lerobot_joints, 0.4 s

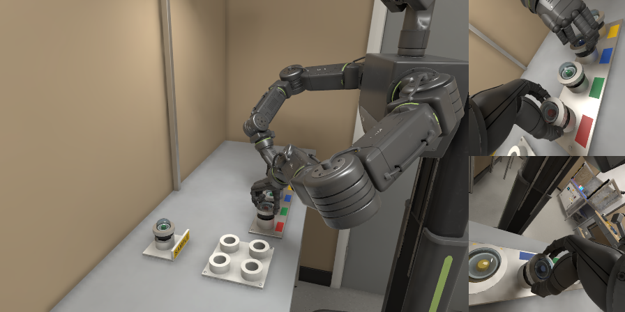R joints 83 40 -112 104 118 -60 -91, 366 -100 71, 0 -1 -100, -76 65 -1, 52, tips 12 6 105, 21 70 106, 5 70 106, -8 34 55, -18 33 50. L joints 64 49 -98 128 29 -55 55, 394 76 69, 0 1 -100, -76 65 1, 52, tips 13 -6 105, 21 -70 106, 6 -70 106, -8 -33 55, -18 -33 50. Torso joints 807. Base. Camera 376 892 547, 13 -92 -37, -99 -14 1
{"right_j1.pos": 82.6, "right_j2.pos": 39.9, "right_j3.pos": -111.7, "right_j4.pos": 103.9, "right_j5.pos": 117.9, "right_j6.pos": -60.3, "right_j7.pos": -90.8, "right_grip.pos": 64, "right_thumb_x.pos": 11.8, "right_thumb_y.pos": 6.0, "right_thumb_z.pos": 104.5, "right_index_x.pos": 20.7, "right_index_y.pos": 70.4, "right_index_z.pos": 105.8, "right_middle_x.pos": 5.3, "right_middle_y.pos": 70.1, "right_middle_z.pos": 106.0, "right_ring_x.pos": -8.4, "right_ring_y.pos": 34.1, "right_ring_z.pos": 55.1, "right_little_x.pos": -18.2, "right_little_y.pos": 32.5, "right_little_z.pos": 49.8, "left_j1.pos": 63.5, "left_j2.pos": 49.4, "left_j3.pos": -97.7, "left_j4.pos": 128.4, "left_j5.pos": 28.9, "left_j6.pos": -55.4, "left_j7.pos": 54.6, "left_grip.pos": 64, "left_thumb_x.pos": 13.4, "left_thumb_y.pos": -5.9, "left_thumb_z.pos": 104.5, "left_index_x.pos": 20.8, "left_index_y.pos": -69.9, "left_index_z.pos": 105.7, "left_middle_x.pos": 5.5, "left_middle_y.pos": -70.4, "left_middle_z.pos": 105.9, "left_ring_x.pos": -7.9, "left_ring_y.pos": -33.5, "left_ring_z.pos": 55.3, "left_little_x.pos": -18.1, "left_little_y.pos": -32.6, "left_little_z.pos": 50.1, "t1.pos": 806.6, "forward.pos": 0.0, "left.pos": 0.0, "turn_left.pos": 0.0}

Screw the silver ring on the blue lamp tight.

{"right_j1.pos": 89.1, "right_j2.pos": 50.4, "right_j3.pos": -123.3, "right_j4.pos": 120.2, "right_j5.pos": 89.6, "right_j6.pos": -27.2, "right_j7.pos": -28.9, "right_grip.pos": 45, "right_thumb_x.pos": 14.6, "right_thumb_y.pos": 23.3, "right_thumb_z.pos": 102.5, "right_index_x.pos": 19.3, "right_index_y.pos": 64.8, "right_index_z.pos": 104.7, "right_middle_x.pos": 5.2, "right_middle_y.pos": 63.0, "right_middle_z.pos": 104.3, "right_ring_x.pos": -8.4, "right_ring_y.pos": 34.1, "right_ring_z.pos": 52.1, "right_little_x.pos": -17.2, "right_little_y.pos": 32.5, "right_little_z.pos": 47.8, "left_j1.pos": 84.8, "left_j2.pos": 45.3, "left_j3.pos": -116.5, "left_j4.pos": 114.3, "left_j5.pos": 90.0, "left_j6.pos": -29.8, "left_j7.pos": -26.5, "left_grip.pos": 44, "left_thumb_x.pos": 13.6, "left_thumb_y.pos": -23.5, "left_thumb_z.pos": 103.5, "left_index_x.pos": 19.1, "left_index_y.pos": -63.0, "left_index_z.pos": 104.6, "left_middle_x.pos": 5.4, "left_middle_y.pos": -63.7, "left_middle_z.pos": 104.1, "left_ring_x.pos": -7.8, "left_ring_y.pos": -33.5, "left_ring_z.pos": 52.3, "left_little_x.pos": -17.1, "left_little_y.pos": -33.7, "left_little_z.pos": 47.3, "t1.pos": 806.2, "forward.pos": -0.1, "left.pos": 0.1, "turn_left.pos": 0.0}
